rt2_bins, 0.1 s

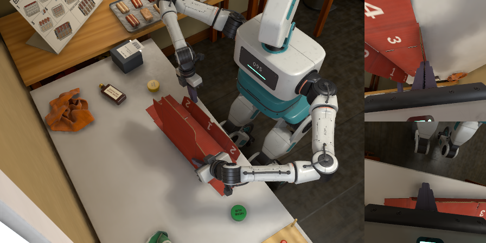R 334 -167 32, -4 20 -98, 2 98 20, 0. L 533 88 76, -1 -72 -70, 100 -2 1, 2. Base. Camera 959 613 1388, -32 -45 -84, -78 62 -3

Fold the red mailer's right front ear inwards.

0 128 127 128 129 129 128 255 128 128 128 128 128 128 255 128 128 128
